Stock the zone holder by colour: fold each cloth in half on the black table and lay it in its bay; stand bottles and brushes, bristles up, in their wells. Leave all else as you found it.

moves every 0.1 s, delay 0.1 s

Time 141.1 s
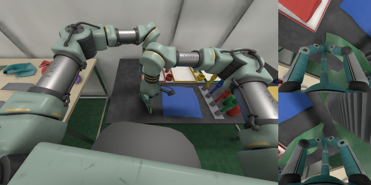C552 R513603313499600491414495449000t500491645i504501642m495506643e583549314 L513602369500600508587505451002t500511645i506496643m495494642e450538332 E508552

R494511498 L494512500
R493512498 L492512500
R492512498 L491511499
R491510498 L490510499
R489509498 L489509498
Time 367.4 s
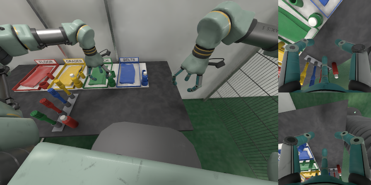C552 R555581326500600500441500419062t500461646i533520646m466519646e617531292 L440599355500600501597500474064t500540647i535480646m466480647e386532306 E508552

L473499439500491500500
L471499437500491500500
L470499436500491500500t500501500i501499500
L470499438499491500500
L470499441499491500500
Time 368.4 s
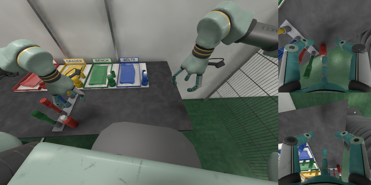C552 R555581327500600500441500419062t500461646i533520646m466519646e617531293 L417599312500600501600500499066t500541647i536479646m465480647e361547267 E508552

L477505467499496500500
L478507470499495500500
L480507473499495500500e495525464
L483507479500495501500
L487506484500496501500
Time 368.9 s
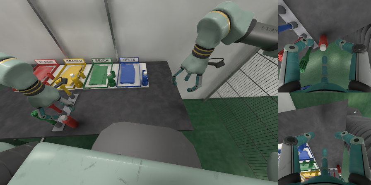C552 R555581327500600500441500419062t500461646i533520646m466519646e617531293 L408602300500600500600500505066t500541647i536479646m465480647e358557251 E508552

L492504490
L496501494
hold
hold
hold
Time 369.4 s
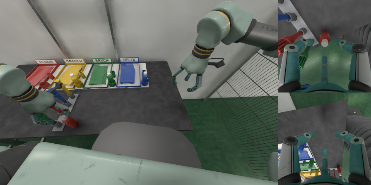C552 R555581327500600500441500419062t500461646i533520646m466519646e617531293 L405604297500600500600500508066t500541647i536479646m465480647e358559247 E508552

L500502498
L500506498
L500510498
L500513498
L500516499
L501518499t500499500i499500500m501501500
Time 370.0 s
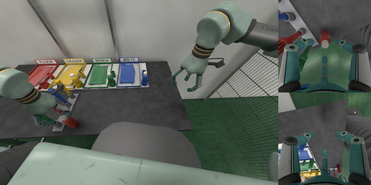C552 R555581327500600500441500419062t500461646i533520646m466519646e617531293 L405608297499600500600501508066t500541647i536479646m465480647e358560246 E508552

L501521499i499501500
L501523499i500501500e500506498
L500524498t500495499i495503499m505503499e500505497
L500523499t500499500i499500500m501500500e500502499
L500520499t500496499i495502499m505503499e500498501
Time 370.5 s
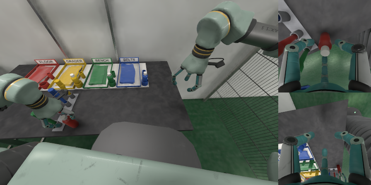C552 R555581327500600500441500419062t500461646i533520646m466519646e617531293 L405617296500600500600500508059t500538646i533481646m468482646e358562244 E508552

L501516499t500501500i500500501m499499500e500496503
L501510498e500497502
hold
hold
Lt500496500i496502499m503502500
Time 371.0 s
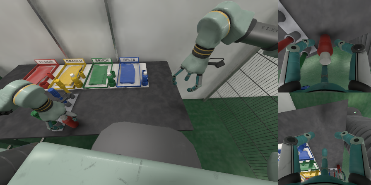C552 R555581327500600500441500419062t500461646i533520646m466519646e617531293 L405622296499600500600501508060t500538646i533481647m467481646e358561244 E508552

Li495503499
Lt500496500i495503500m504502500
Lt500496500i496502500m504502500
Lt500496500i496502500m503502500
Lt500496500i496502500m503502500
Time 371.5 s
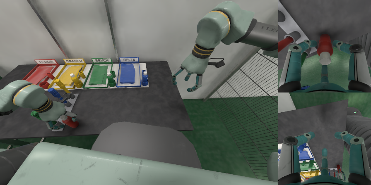C552 R555581327500600500441500419062t500461646i533520646m466519646e617531293 L405622296499600500600501508047t500532646i527484646m472484646e358561244 E508552

Lt500496500i496502500m503502500
Lt500496500i496502500m503502500
Lt500496500i496502500m503502500
Lt500501500i499501500m503502500
Li501500500m503502500
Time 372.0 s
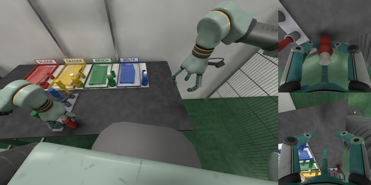C552 R555581327500600500441500419062t500461646i533520646m466519646e617531293 L405622296500600500600500508039t500528647i523486647m476486646e358561244 E508552

Lt500496499i496503498m503502499
L501499499t500490497i489506495m509505496
Lt500486495i483510492m515508493
Lt500488496i486509494m513507494
Lt500491497i489507496m510506496
hold
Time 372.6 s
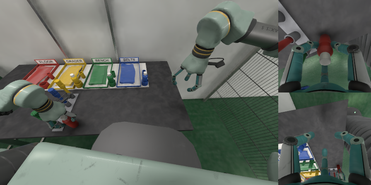C552 R555581327500600500441500419062t500461646i533520646m466519646e617531293 L405622296499600500600500508037t500527646i522487646m477487646e358561244 E508552

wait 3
L501498499
hold
hold
L502494500
L502489499
L503483500
L503479499
L503476500
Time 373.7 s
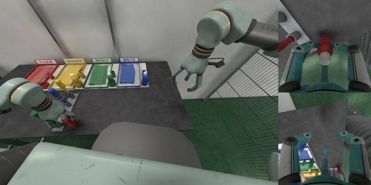C552 R555581327500600500441500419062t500461646i533520646m466519646e617531293 L406618297500600500600500508037t500527646i522487646m477487646e358560245 E508552

L504473500t500490496i487508494m512506495
L506470502t500488496i486509493m514507494
L509468506t500487495i484510492m515508493
L512464512
L514461517
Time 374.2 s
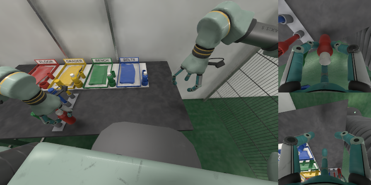C552 R555581327500600500441500419062t500461646i533520646m466519646e617531293 L408607299500600500600500508036t500527646i521487646m478487646e358557250 E508552

L515459523
L515459526
L512461529
L509464530
L504468532
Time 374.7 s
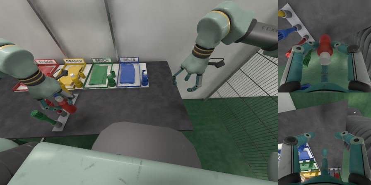C552 R555581327500600500441500419062t500461646i533520646m466519646e617531293 L413592309499600500600501508036t500527646i521487646m478487646e360547265 E508552

L500471535
L496473539e511477526
L494475543e513476527
L493477547e514477528
L492479548e515479528
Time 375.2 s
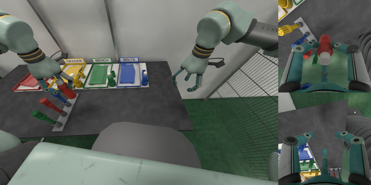C552 R555581327500600500441500419062t500461646i533520646m466519646e617531293 L411582326500600500600500508036t500527646i521487646m478487646e365538275 E508552

L491484548e516481528
L489488546e516483526
L487493544
L484496543
L481498542
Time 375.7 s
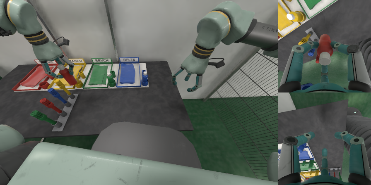C552 R555581327500600500441500419062t500461646i533520646m466519646e617531293 L406578345500600500600500508036t500527646i521487646m478487646e371532285 E508552

L478499541
L476499539
L475500536
L478500530
L482500523
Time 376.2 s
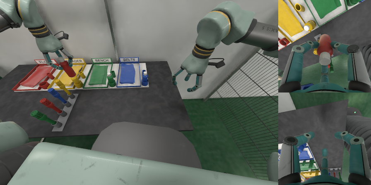C552 R555581326500600500441500419062t500461646i533520646m466519646e617531292 L397578361500600500600500508036t500527646i521487646m478487646e377529293 E508552

L489499514
hold
L498498501
L500498499
hold
hold
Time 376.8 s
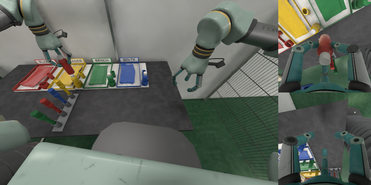C552 R555581326500600500441500419062t500461646i533520646m466519646e617531292 L393579364499600500600501508036t500527646i521487646m478487646e378529296 E508552

B500502500
B498508499
B496518498
B494528497
B493537497
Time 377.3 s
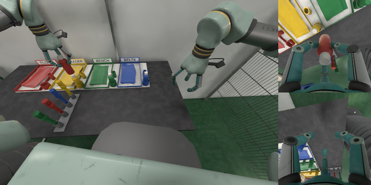C552 R555582326499600500441499419062t500461646i533520646m466519646e615531292 L393578364499600500600501508036t500527646i521487646m478487646e376529295 E508552

B491545497
L497500499500500499500 B489552496
B488557495
Li484509493m515508494 B488561494
B487564494
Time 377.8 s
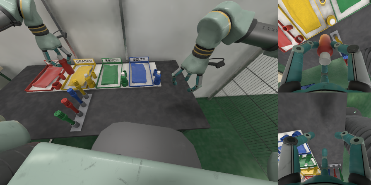C552 R555581326500600500441500419062t500461646i533520646m466519646e617531293 L393579364500600500600500508036t500527646i521487646m478487646e378529295 E508552

B487566494
B487565494
B488563494
B488560495
B489555495
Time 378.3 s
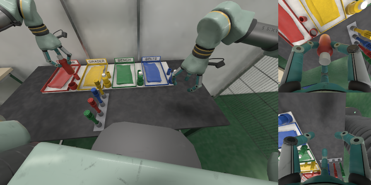C552 R556581326500600500441500419062t500461646i533520646m466519646e618531292 L394579365500600500600500508036t500527646i521487646m478487646e379529296 E508552

B490548496
B491541496
B493533497
B495524498
B497514499
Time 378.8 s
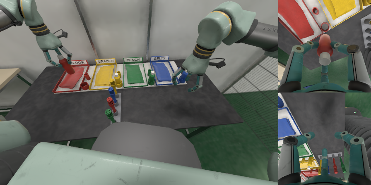C552 R556581326500600500441500419062t500461646i533520646m466519646e619531292 L394579365500600500600500508036t500527646i521487646m478487646e380529296 E508552

hold
hold
hold
hold
hold
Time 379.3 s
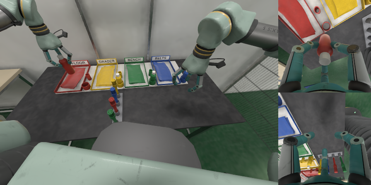C552 R555582326499600500441500419062t500461646i533520646m466519646e616531292 L393579364500600500600500508036t500527646i521487646m478487646e378529295 E508552

hold
hold
hold
hold
hold
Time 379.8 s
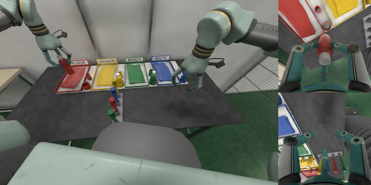C552 R555581326500600500441500419062t500461646i533520646m466519646e617531292 L393579364500600500600500508036t500527646i521487646m478487646e378529295 E508552

hold
hold
L503505500
L507512502
L510519504
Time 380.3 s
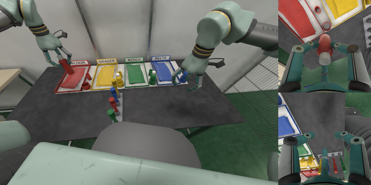C552 R555581326500600500441500419062t500461646i533520646m466519646e617531293 L394581365500600500600500508036t500527646i521487646m478487646e378530296 E508552

L512524506
L511526506500499500500
L511528506
L509527504
L507526502
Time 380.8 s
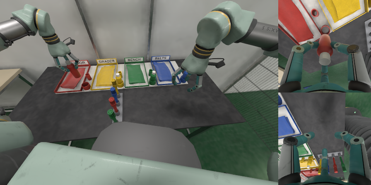C552 R555581326500600500441500419062t500461646i533520646m466519646e617531292 L398592368500600500600500509036t500527646i521487646m478487646e380535299 E508552

L505524501
L503522500
L502521499
L501521498
L500520498
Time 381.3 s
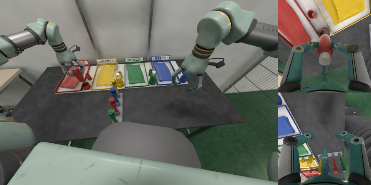C552 R555581326500600500441500419062t500461646i533520646m466519646e617531292 L399602368500600500600500509036t500527646i521487646m478487646e379540300 E508552

L500518498
L501515499
L501511499
Lt499487495i485510493m516507493
L501502498
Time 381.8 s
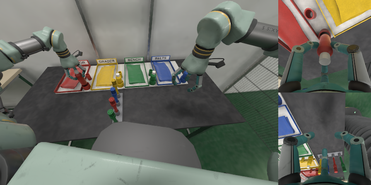C552 R555581326500600500441500419062t500461646i533520646m466519646e617531292 L399608368500600500600500509036t500527646i521487646m478487646e379543300 E508552

hold
hold
hold
L501499499
L501501499
L501504499
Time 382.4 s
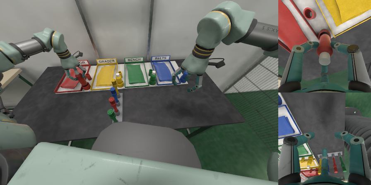C552 R555581326500600500441500419062t500461646i533520646m466519646e617531292 L399609368500600500600500509036t500527646i522487646m478486646e379543300 E508552

L501506499
L501507499
L501507498
L501507498
L501508498
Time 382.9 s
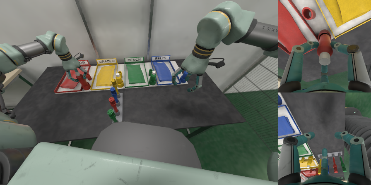C552 R555581326500600500441500419062t500461646i533520646m466519646e617531292 L399613368500600500600500509036t500527646i522487646m478486646e379545300 E508552

L500509498
L500509498
L500509499
L501509499
L501509498t499487495i484509493m516509493
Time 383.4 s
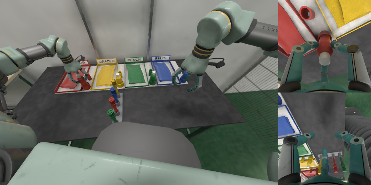C552 R555581326500600500441500419062t500461646i533520646m466519646e617531292 L399617368500600500600500509036t500527646i522487646m478486646e379547301 E508552

L501508498
L501507499
L501505499
hold
L501500498
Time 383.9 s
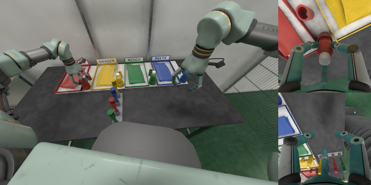C552 R555581326500600500441500419062t500461646i533520646m466519646e617531292 L399620368500600500600500509036t500527646i521487646m478487646e379548301 E508552

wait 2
Lt499490496i488507495m512507495
Lt500497499i496502499m504502499
Lt500501500i501500500m499500500
Lt500502500i502499500m498499500
Lt500503500i502498500m497498500
Lt500504500i503498500m496498500
Lt500510500i510494500m491495500
L501498499t500508500i509495500
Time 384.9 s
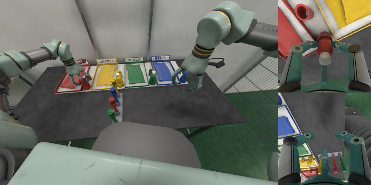C552 R555581326500600500441500419062t500461646i533520646m466519646e617531292 L399621368500600500600500509045t500532646i525484646m474485646e379548301 E508552

Li507497500m494497500
hold
L501497499
L501491499
L501483499
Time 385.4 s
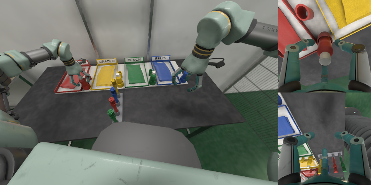C552 R555581326500600500441500419062t500461646i533520646m466519646e617531292 L399620368500600500600500509061t500539646i534481647m467481646e379548301 E508552

L501474499
L501468498
L501465498
L501466498
L501469499
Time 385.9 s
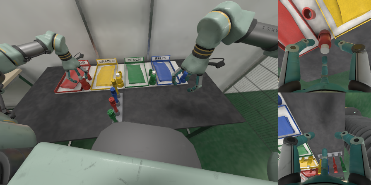C552 R555581326500600500441500419062t500461646i533520646m466519646e617531292 L399609368500600500600500509061t500539646i534481647m467481646e379543300 E508552

L501475499
L501483499
hold
hold
hold
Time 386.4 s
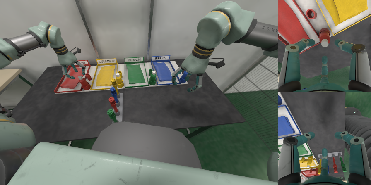C552 R555581326500600500441500419062t500461646i533520646m466519646e617531292 L399603368500600500600500509061t500539646i534481647m467481646e379541300 E508552

hold
L504491498500502500500
L508484497500505500500i499501500m501500500
L514476496500507500500i499500500m500500501
L519473494500507500500i499500500
L523473493500507500500i501500500
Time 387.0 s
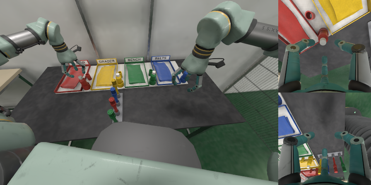C552 R555581326500600500441500419062t500461646i533520646m466519646e617531292 L402597368500600500600500503061t500539646i533481647m467481647e380538300 E508552

L526476492500507500500i499501500m501501500
L531480490500508500500t500499500i500501500
L536483488500509500500t500501500
L544486484500510500500t500496500i495503499m505503499
L552487481500510500500t500498500i499500500m501500500
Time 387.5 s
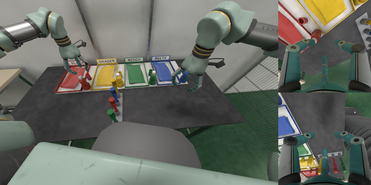C552 R555581326500600500441500419062t500461646i533520646m466519646e617531292 L414590364500600500600500492059t500538646i532482646m468482647e382534301 E508552

L558488478500510500500t500496500i495502499m505503499
L562489477500510500500t500500501i500500501m499500500
L562490476500510500500i501499500m499499500
L560492477500510500500t500501500i501499500m498499500
L554494479500510500500t500499499i501500500
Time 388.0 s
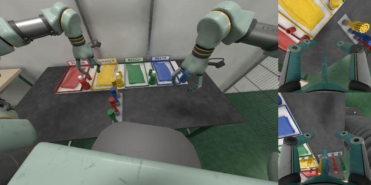C552 R555581326500600500441500419062t500461646i533520646m466519646e617531293 L438586356500600500598501478055t500536647i531482646m470482646e387531306 E508552

L548496481500510499500
L540498484500508499500
L534500487499507499500i499500500m501500500
L530502489499505500500i499500500
L527504490500505500500
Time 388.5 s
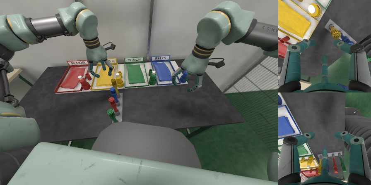C552 R555581326500600500441500419062t500461646i533520646m466519646e617531293 L454586350500600500594500467054t500535646i530482646m470482646e395529312 E508552

L525505491500504500500
L521506492500504500500
L517505493500504500500t500497500i495503499m505503499
L512505495500504500500t500501500i500500501m500501500
L507503496t500500501i501500500m499500500
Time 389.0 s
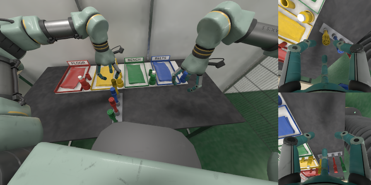C552 R555581326500600500441500419062t500461646i533520646m466519646e616531292 L463588347500600500592500462050t500534646i528484646m472484646e400530316 E508552

L503501498500502499500
L501499498
hold
hold
hold
L500502499
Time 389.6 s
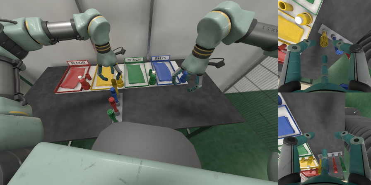C552 R555581326500600500441500419062t500461646i533520646m466519646e617531292 L464589347500600500592500460053t500534647i530483646m470483646e400531316 E508552

L500505499
L500509499
L500511499
L500513499
L500514499
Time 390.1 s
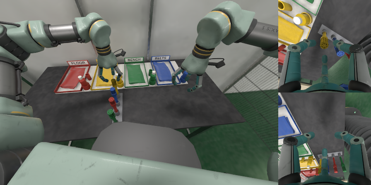C552 R555581326500600500441500419062t500461646i533520646m466519646e617531292 L464593347500600500592500460053t500534647i530483646m470483646e400533317 E508552

L500516499
L500517499
L500519499
L500519499
L500521499
